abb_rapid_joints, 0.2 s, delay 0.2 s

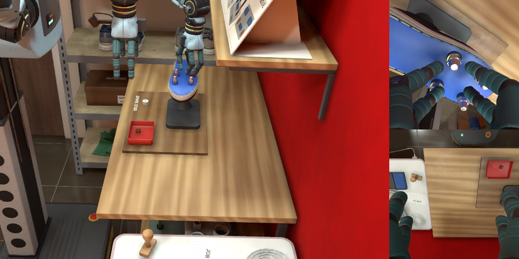R joints -18 137 32 128 -50 68 141, 359 -200 418, 0 0 -100, 0 100 0, 112, tips 19 -66 131, 19 66 131, -19 66 131, -19 -66 131. L joints 90 25 -103 73 -81 79 -14, 536 117 248, -9 -5 -100, 49 -87 0, 25, tips 19 21 131, 19 -21 131, -19 -21 131, -19 21 131. Torso joints 813. Base. Camera 496 -1264 940, 4 82 -57, 100 -2 5
T_ROB_R: MoveAbsJ [-17.9,136.9,31.9,128.3,-50.1,68.4,141.3], vmax, fine, tool0;
T_ROB_R: g_MoveTo 111.7;
T_ROB_R: Set_thumb [18.6,-65.8,131.2];
T_ROB_R: Set_index [18.6,65.7,131.2];
T_ROB_R: Set_middle [-18.6,65.7,131.2];
T_ROB_R: Set_ring [-18.6,-65.7,131.2];
T_ROB_L: MoveAbsJ [89.9,25.0,-103.2,72.8,-80.7,78.6,-14.3], vmax, fine, tool0;
T_ROB_L: g_MoveTo 25.1;
T_ROB_L: Set_thumb [19.1,20.7,130.8];
T_ROB_L: Set_index [18.6,-20.6,131.0];
T_ROB_L: Set_middle [-18.6,-20.7,130.9];
T_ROB_L: Set_ring [-18.6,20.8,130.9];
Set_torso [812.9];
Set_base [0.0,0.0,0.0];

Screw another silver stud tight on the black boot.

T_ROB_L: MoveAbsJ [90.4,25.5,-104.0,73.8,-81.5,73.1,43.5], vmax, fine, tool0;
T_ROB_L: g_MoveTo 25.0;
T_ROB_L: Set_index [18.6,-20.7,131.0];
T_ROB_L: Set_middle [-18.6,-20.1,131.4];
T_ROB_L: Set_ring [-18.6,20.3,131.2];
Set_base [-0.1,0.0,0.0];
